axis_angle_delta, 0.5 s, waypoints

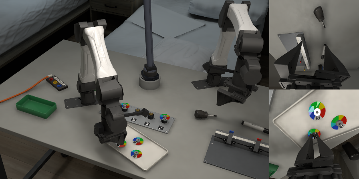R 356 -224 18, -1 1 -100, 97 25 -1, 15. L 351 172 139, 1 -1 -100, -54 84 -2, 75. Camera 1203 -438 861, -78 24 -57, 27 96 3

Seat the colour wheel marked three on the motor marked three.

right position: -1.1 1.4 1.8; rotation: -0.17 0.04 0.98 3.9; gripper: 0.5
left position: 0.0 0.0 0.0; rotation: 0.02 -0.03 -1.00 0.4
